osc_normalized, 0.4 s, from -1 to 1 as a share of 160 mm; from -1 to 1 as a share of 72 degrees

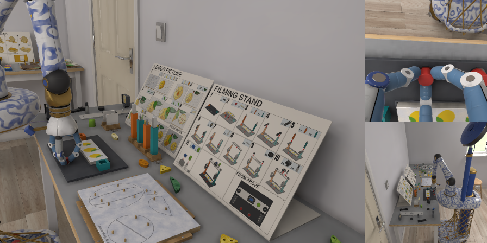R 249 -277 27, 1 0 -100, 45 89 1, 17, tips 0 -17 145, 14 8 145, -14 7 145. Base. Camera 86 -1207 476, 51 79 -33, 85 -53 4

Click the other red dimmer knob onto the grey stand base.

[0.001, 0.000, 0.018, 0.000, 0.000, 0.000, 0.68, 0.000, -0.037, 0.004, 0.035, 0.019, 0.008, -0.035, 0.018, 0.008, 0.000, 0.000, 0.000]
